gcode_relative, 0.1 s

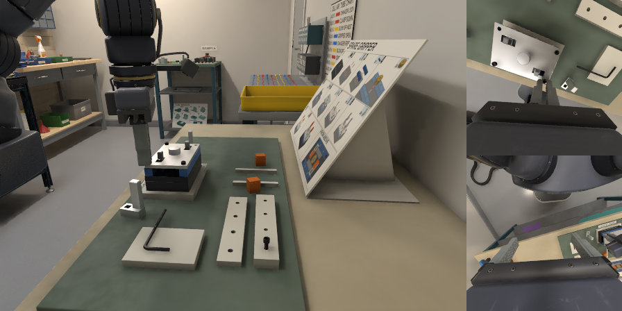R 274 -121 320, 0 0 -100, 0 100 0, 110. L 399 199 83, 0 0 -100, 48 -88 0, 7. Base. Camera 693 -208 266, -29 89 -36, 95 31 -1

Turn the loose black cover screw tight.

T2 G91 G1 X-0.5 Y-0.2 Z0.0 A0.0 B0.1 C-2.3 S22.3
